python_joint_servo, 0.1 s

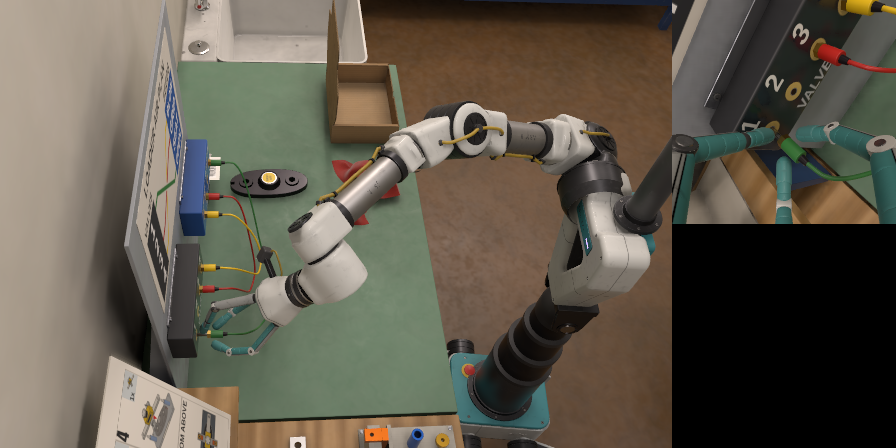R joints 122 -16 -120 45 -81 56 58, 763 256 258, 71 9 -69, -69 -8 -72, 25, tips 0 -17 200, 17 10 200, -17 10 200. Torso joints 349. Camera 591 759 1314, -3 -59 -81, -100 -6 7
arm.servo_j([2.122, -0.286, -2.101, 0.779, -1.409, 0.981, 1.004])
arm.gripper.move(0.025)
arm.move_thumb(0.000, -0.017, 0.200)
arm.move_index(0.017, 0.010, 0.200)
arm.move_middle(-0.017, 0.010, 0.200)
torso.move(0.349)

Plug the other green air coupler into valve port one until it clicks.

arm.servo_j([2.196, -0.271, -2.146, 0.961, -1.538, 0.909, 1.230])
arm.move_thumb(0.000, -0.018, 0.200)
